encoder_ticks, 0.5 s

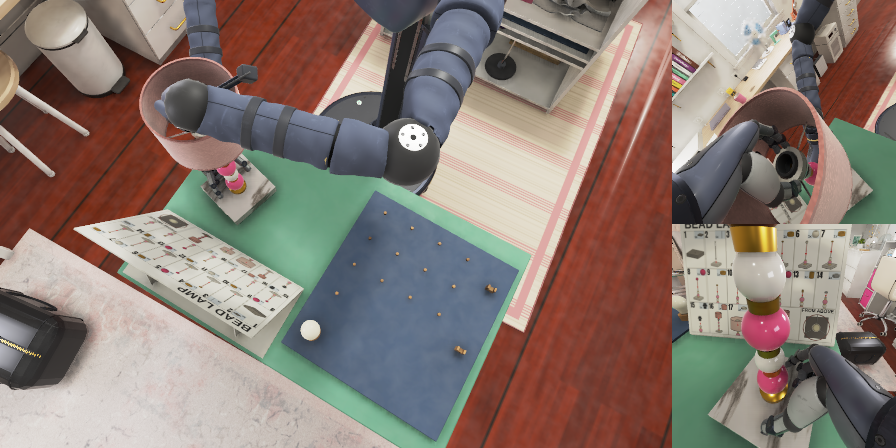R joints 55 22 -96 73 39 -16 77, 550 41 43, -14 57 -81, 97 23 0, 58, tips 16 -3 125, 15 97 125, 6 43 75, -10 41 66, -22 39 59. L joints 92 33 -88 85 115 -65 -43, 548 57 351, 1 1 -100, 0 100 1, 47, tips 16 -16 124, 24 -78 125, 6 -78 125, -10 -42 56, -22 -42 51. Torso joints 743. Base. Camera 602 554 1081, -18 -24 -95, -80 60 0
2674,2303,959,2884,2497,1864,2927,58,16,-3,125,15,97,125,6,43,75,-10,41,66,-22,39,59,3094,2428,1050,3017,3353,1307,1562,47,16,-16,124,24,-78,125,6,-78,125,-10,-42,56,-22,-42,51,743,0,0,2048

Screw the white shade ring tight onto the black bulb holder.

2657,2298,965,2868,2477,1870,2924,44,4,4,124,13,93,126,6,43,75,-10,41,66,-21,39,59,3059,2315,1111,2813,3440,1057,1190,32,15,-53,112,22,-59,121,6,-58,119,-11,-42,56,-21,-41,52,742,0,0,2048
